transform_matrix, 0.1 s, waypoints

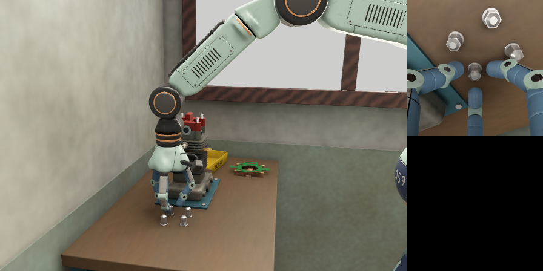R 621 -35 31, -1 0 -100, 94 34 -1, 30, tips 0 -23 146, 20 12 147, -20 12 146. Base. Camera 520 792 411, 2 -97 -25, -100 -3 1
matrix: -0.341 0.940 -0.008 0.621 0.940 0.341 -0.004 -0.035 -0.001 -0.009 -1.000 0.031; gripper: 0.030; thumb: 0.000 -0.023 0.146; index: 0.020 0.012 0.147; middle: -0.020 0.012 0.146
base: 0.000 0.000 0.000

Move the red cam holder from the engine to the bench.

matrix: -0.347 0.938 -0.014 0.622 0.938 0.347 -0.004 -0.035 0.001 -0.015 -1.000 0.068; index: 0.021 0.011 0.146
